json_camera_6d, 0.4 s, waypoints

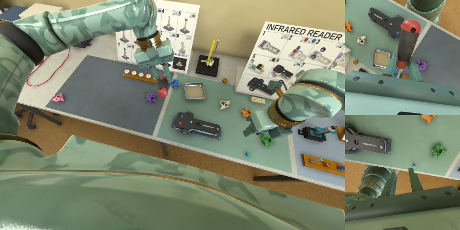R 261 55 428, -1 45 89, 99 -13 7, 30. L -30 -126 478, 26 63 73, -97 14 22, 27. Base. Camera 1362, 0 -45 -90
{"right": {"position": [0.261, 0.055, 0.428], "rotation": [-0.146, -0.884, 0.444, 0.989, -0.126, 0.073], "gripper": 0.030}, "left": {"position": [-0.030, -0.126, 0.478], "rotation": [-0.031, 0.765, -0.644, -0.965, 0.145, 0.217], "gripper": 0.027}, "base": [0.000, 0.000, 0.000]}

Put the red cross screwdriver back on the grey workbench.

{"right": {"position": [0.309, 0.130, 0.486], "rotation": [-0.186, -0.876, 0.446, 0.983, -0.162, 0.091], "gripper": 0.030}, "left": {"position": [-0.079, -0.138, 0.505], "rotation": [-0.711, 0.627, -0.318, -0.703, -0.625, 0.340], "gripper": 0.001}, "base": [0.000, 0.000, 0.000]}
